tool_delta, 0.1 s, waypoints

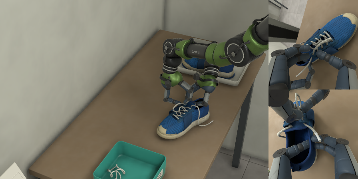R 224 1158 1478, -59 74 -32, -49 -1 87, 0, tips 0 -11 128, 12 4 128, -12 8 131. L 189 1116 1429, 44 80 -41, -84 53 14, 15, tips 0 16 129, 12 -15 131, -12 -15 131. Base. Camera 1213, -1 59 81, 100 1 0

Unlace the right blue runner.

R493498504500500501499t500516490i500491496m500486491 L500501509500500500500t500500500i500500501m500500500 B500500500
